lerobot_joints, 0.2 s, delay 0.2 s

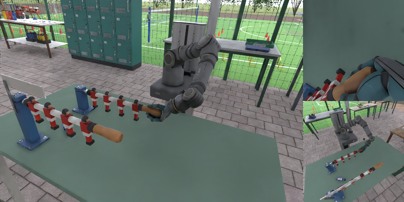R joints -68 59 -52 88 -6 66 -57, 461 54 123, 2 -100 -3, 17 4 -99, 20, tips 13 21 104, 18 54 105, 4 53 105. Torso joints 540. Base. Camera 1080 378 560, -78 -40 -48, -47 88 3
{"j1.pos": -67.6, "j2.pos": 59.3, "j3.pos": -52.5, "j4.pos": 88.3, "j5.pos": -5.9, "j6.pos": 65.8, "j7.pos": -56.8, "grip.pos": 25, "thumb_x.pos": 12.8, "thumb_y.pos": 20.7, "thumb_z.pos": 104.4, "index_x.pos": 18.1, "index_y.pos": 54.3, "index_z.pos": 105.3, "middle_x.pos": 3.6, "middle_y.pos": 52.8, "middle_z.pos": 105.0, "t1.pos": 539.6, "forward.pos": 0.0, "left.pos": 0.0, "turn_left.pos": 0.0}

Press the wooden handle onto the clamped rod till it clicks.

{"j1.pos": -66.9, "j2.pos": 58.3, "j3.pos": -53.1, "j4.pos": 91.0, "j5.pos": -6.7, "j6.pos": 63.4, "j7.pos": -57.5, "grip.pos": 7, "thumb_x.pos": 14.7, "thumb_y.pos": 37.8, "thumb_z.pos": 99.7, "index_x.pos": 17.3, "index_y.pos": 42.8, "index_z.pos": 101.5, "middle_x.pos": 3.8, "middle_y.pos": 48.0, "middle_z.pos": 103.2, "t1.pos": 539.6, "forward.pos": 0.0, "left.pos": 0.0, "turn_left.pos": 0.0}
